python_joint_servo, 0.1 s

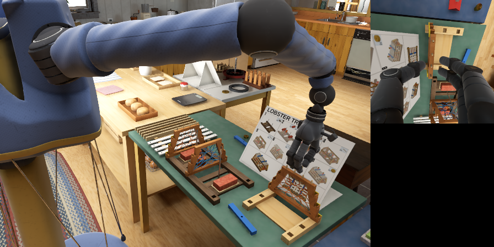R joints 112 47 -131 85 -71 18 -67, 817 -512 988, -9 -1 -100, -98 -19 9, 31, tips 0 -27 176, 15 26 178, -15 26 178. Torso joints 774. Camera 96 -1127 1575, 35 82 -45, 92 -39 1
arm.servo_j([1.951, 0.828, -2.284, 1.486, -1.245, 0.309, -1.161])
arm.gripper.move(0.031)
arm.move_thumb(0.000, -0.027, 0.176)
arm.move_index(0.015, 0.026, 0.178)
arm.move_middle(-0.015, 0.026, 0.178)
torso.move(0.774)

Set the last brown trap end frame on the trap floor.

arm.servo_j([1.946, 0.829, -2.283, 1.487, -1.241, 0.305, -1.159])
arm.gripper.move(0.030)
arm.move_index(0.015, 0.026, 0.177)
